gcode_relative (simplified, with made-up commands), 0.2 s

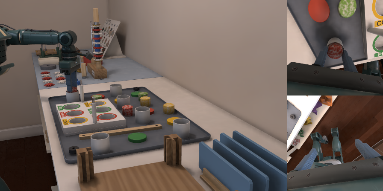R 269 -175 296, -1 0 -100, 0 -100 0, 110. L 177 537 73, 0 0 -100, 8 -100 0, 41. Base. Camera 860 -733 448, -26 92 -29, 96 27 -2

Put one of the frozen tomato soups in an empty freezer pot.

T2 G91 G1 X0.0 Y0.7 Z-3.8 A0.0 B0.0 C0.0 S66.2
